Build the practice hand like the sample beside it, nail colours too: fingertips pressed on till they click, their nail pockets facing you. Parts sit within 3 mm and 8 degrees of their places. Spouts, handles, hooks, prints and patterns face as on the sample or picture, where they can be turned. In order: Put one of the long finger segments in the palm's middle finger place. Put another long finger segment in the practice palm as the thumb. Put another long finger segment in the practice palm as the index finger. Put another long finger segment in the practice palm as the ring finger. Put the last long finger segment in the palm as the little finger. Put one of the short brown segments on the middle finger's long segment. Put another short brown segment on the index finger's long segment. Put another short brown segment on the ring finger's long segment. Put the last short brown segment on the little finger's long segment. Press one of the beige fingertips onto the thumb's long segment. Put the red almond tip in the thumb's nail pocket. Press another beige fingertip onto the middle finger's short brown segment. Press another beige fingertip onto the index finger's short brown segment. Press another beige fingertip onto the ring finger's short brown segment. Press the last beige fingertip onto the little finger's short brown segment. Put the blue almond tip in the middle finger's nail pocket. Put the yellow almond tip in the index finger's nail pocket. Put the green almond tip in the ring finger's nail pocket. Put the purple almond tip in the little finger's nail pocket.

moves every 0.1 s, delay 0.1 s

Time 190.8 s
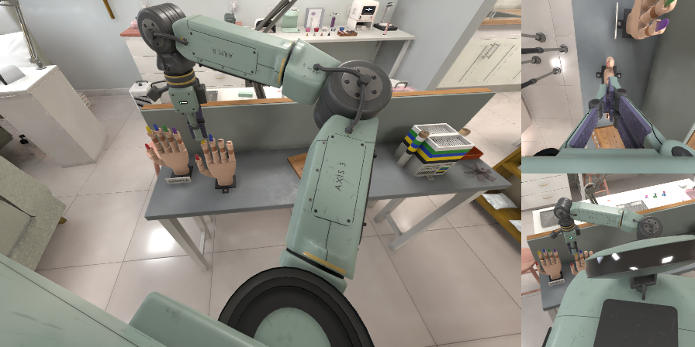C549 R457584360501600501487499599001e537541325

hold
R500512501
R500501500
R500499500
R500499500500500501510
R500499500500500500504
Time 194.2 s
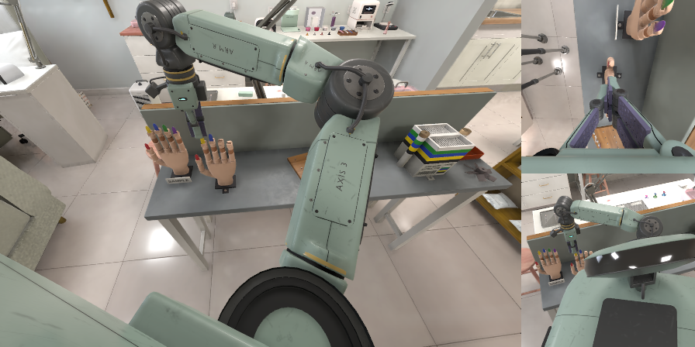C549 R457582360500600500487500599000e538540324

R500514502
hold
R500514501
hold
R500513501
R500509501
R500505500
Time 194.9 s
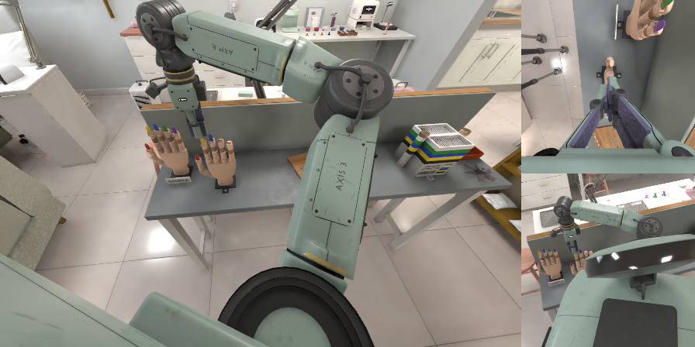C549 R457582360500600500487500599000e537540324

R500502500
R500500500500500500500
R500498500
R500497500
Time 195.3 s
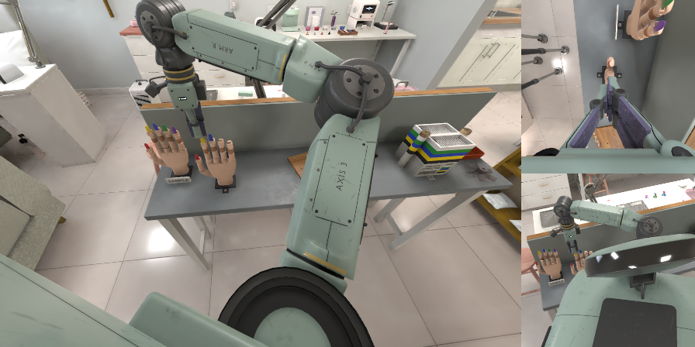C549 R457582359500600500487500599000e538539323

R500496500
R500495500
hold
hold
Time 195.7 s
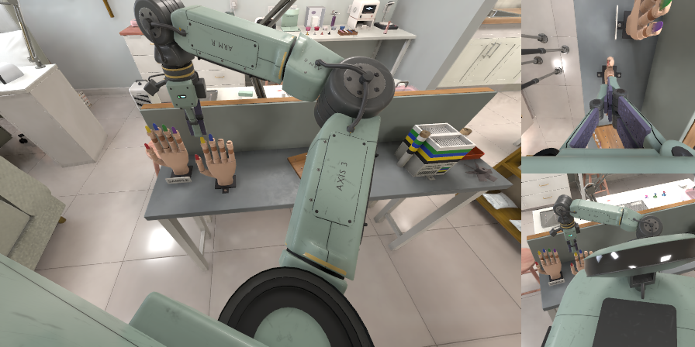C549 R457580359500600500487500599000e537539323

R500500500
hold
R500498500
R501489500
R505480500
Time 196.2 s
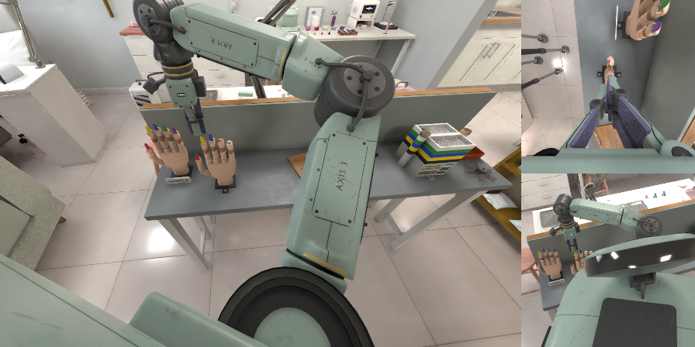C549 R457579359500600500487500599000e537539323

R522483502
R540495505500500500511
R554509507500499500500
R558517507500498500500
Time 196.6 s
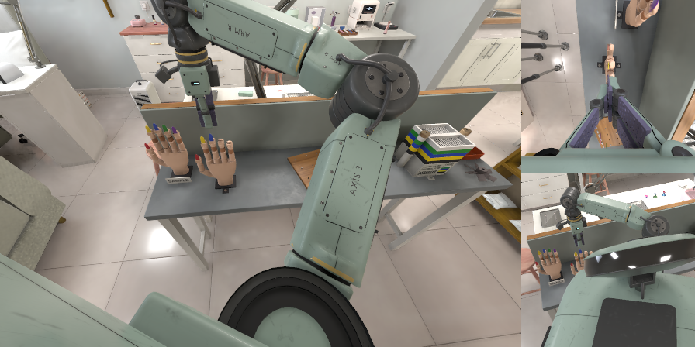C549 R468574361500600500487500599000e543537319

R560521506500498500500
R561523506499498500500
R560523507499497499500
R561523508500497499500
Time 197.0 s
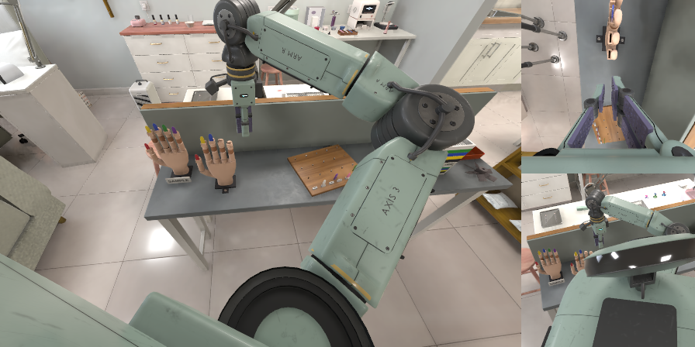C549 R493583363499600500484500599011e561544311

R561523507500497499500
R560522506500497500500
R560522507500497500500e525505471
R561522507500497499500e521500471
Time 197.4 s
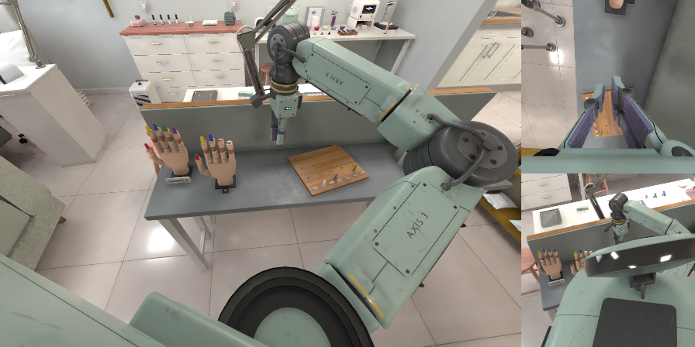C549 R519592366499600500479500598011e575553301

R560522507500498499500
R560522507500497500500
R561523507500497500500
R560522506500497499500
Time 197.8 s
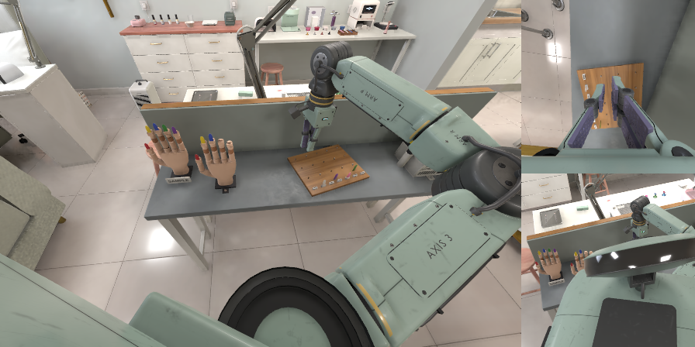C549 R547603370499600500475500597011e585557289

R561523507500498499500
R560522507501498499500
R560522507501498499500
R558522507501498499500
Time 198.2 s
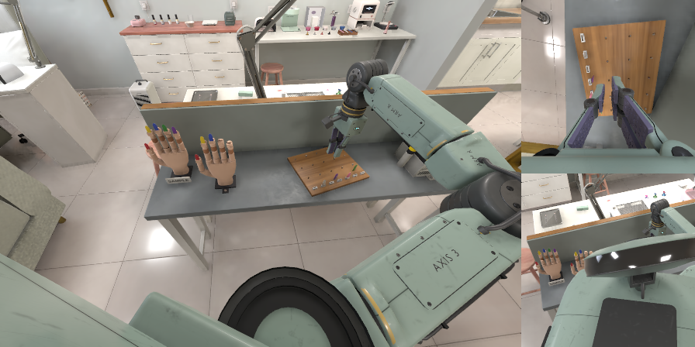C549 R569611372500600500472500596011e588562285

R555523507500498500500
R550523506
R535520505500499499500
R520516503
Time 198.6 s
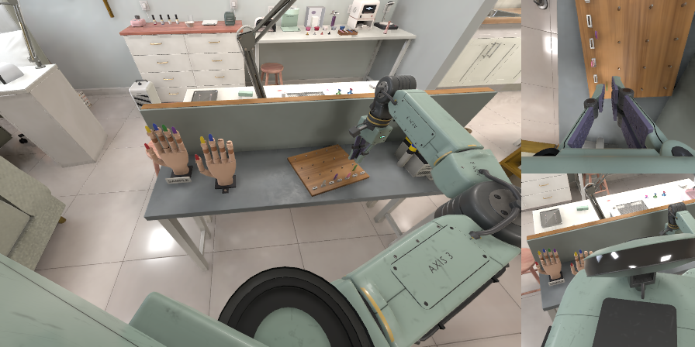C549 R591621374499600499470500595011e589568285

R508510502
hold
hold
hold
